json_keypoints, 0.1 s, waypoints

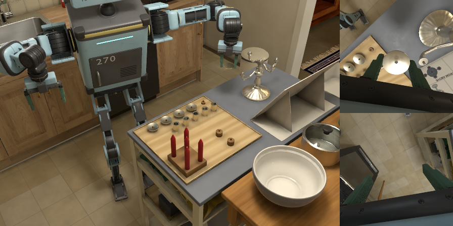R 378 -346 291, 0 0 -100, 0 100 0, 110. L 314 508 211, 0 -1 -100, 57 82 -1, 55. Base. Camera 1551 -259 1077, -73 26 -63, 37 93 -4
{"right": {"points": [378.0, -346.3, 411.1, 378.2, -411.0, 290.9, 378.2, -281.0, 291.3]}, "left": {"points": [314.0, 509.5, 330.7, 335.4, 538.8, 210.4, 292.7, 477.7, 211.0]}, "base": [0.0, 0.0, 0.000]}

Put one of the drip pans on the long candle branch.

{"right": {"points": [378.6, -345.7, 410.7, 378.4, -410.6, 290.6, 378.6, -280.6, 290.7]}, "left": {"points": [316.2, 559.5, 346.9, 334.7, 585.8, 226.9, 297.8, 532.8, 227.0]}, "base": [0.0, -0.1, 0.000]}
